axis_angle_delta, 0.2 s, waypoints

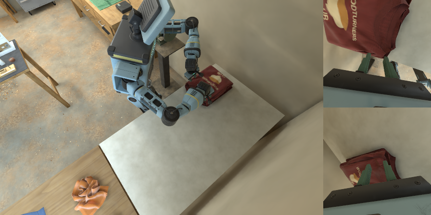R 535 -131 152, 27 25 -93, -74 -56 -37, 35. L 407 25 176, 14 20 -97, -66 -71 -24, 36. Base. Camera 373 -818 1215, -14 46 -88, 98 17 -7

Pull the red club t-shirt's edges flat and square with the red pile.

right position: -0.7 1.0 -0.3; rotation: -0.74 0.04 0.67 8.2
left position: -1.8 -0.1 -2.0; rotation: -0.47 -0.88 0.00 1.0
base: 0.0 0.0 0.0
